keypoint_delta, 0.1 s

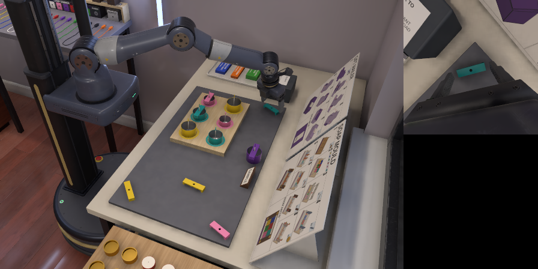R 294 924 1215, 20 97 16, 64 0 -77, 86. Base. Camera 971, 0 67 74, 100 0 0

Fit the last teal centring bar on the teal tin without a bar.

R500512501 B500500500
